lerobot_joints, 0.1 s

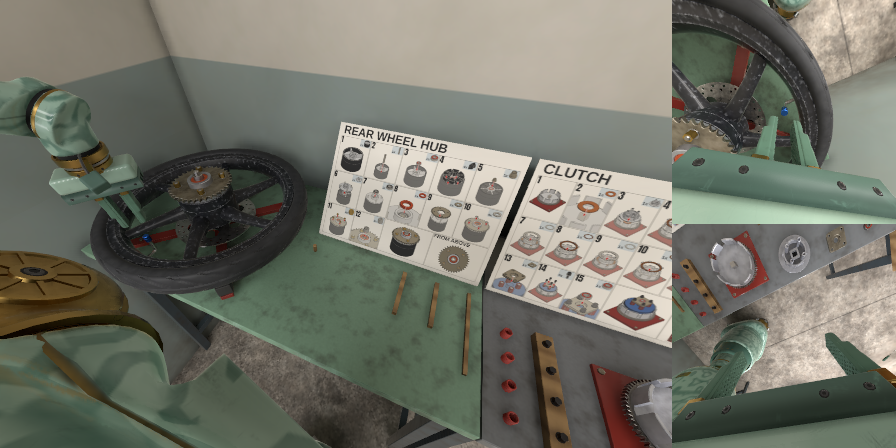R joints 30 137 -22 114 160 -93 29, 313 -477 341, 1 0 -100, 1 -100 0, 110. L joints 48 129 -67 113 -89 72 -151, 218 597 178, 0 1 -100, -90 43 0, 19. Torso joints 293. Base. Head 35 45. Camera 151 47 531, 58 41 -71, 57 -82 0
{"right_j1.pos": 29.8, "right_j2.pos": 136.9, "right_j3.pos": -22.2, "right_j4.pos": 113.8, "right_j5.pos": 160.5, "right_j6.pos": -93.3, "right_j7.pos": 28.8, "right_grip.pos": 100, "left_j1.pos": 48.3, "left_j2.pos": 128.9, "left_j3.pos": -67.3, "left_j4.pos": 112.9, "left_j5.pos": -88.8, "left_j6.pos": 72.2, "left_j7.pos": -150.6, "left_grip.pos": 18, "t1.pos": 292.6, "forward.pos": 0.0, "left.pos": 0.0, "turn_left.pos": 0.0, "pan.pos": 34.9, "tilt.pos": 45.0}

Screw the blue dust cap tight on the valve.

{"right_j1.pos": 29.9, "right_j2.pos": 137.1, "right_j3.pos": -22.2, "right_j4.pos": 113.7, "right_j5.pos": 160.8, "right_j6.pos": -93.5, "right_j7.pos": 28.7, "right_grip.pos": 100, "left_j1.pos": 48.2, "left_j2.pos": 131.6, "left_j3.pos": -62.6, "left_j4.pos": 111.8, "left_j5.pos": -86.9, "left_j6.pos": 78.1, "left_j7.pos": -154.8, "left_grip.pos": 18, "t1.pos": 291.4, "forward.pos": 0.0, "left.pos": 0.0, "turn_left.pos": 0.0, "pan.pos": 34.8, "tilt.pos": 45.0}
